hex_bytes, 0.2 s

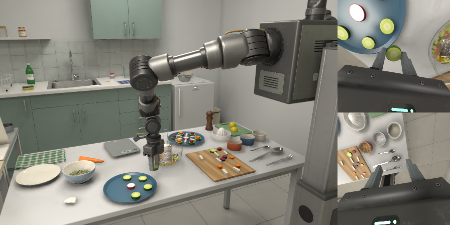R 590 293 1500, 0 100 0, 93 0 36, 60. L -72 589 1083, 0 100 0, 46 0 89, 37. Base. Camera 665, 0 29 96, 100 1 0

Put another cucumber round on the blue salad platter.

80080080080080080073B99666B8257F77F076EB08800800800
